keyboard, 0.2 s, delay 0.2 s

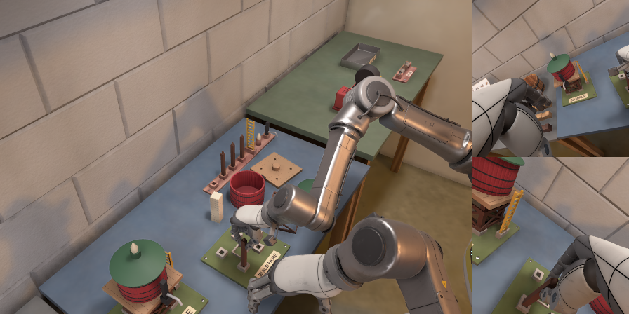R 17 850 658, -4 100 0, -82 -3 57, 0, tips 17 40 133, 17 61 134, 7 49 68, -11 47 60. L 93 639 369, 0 100 0, 97 0 -24, 104, tips 9 10 133, 25 -112 135, 6 -113 135, -11 -113 131. Base. Camera 969, 0 64 77, 100 1 0

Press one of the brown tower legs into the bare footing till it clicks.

R> f5
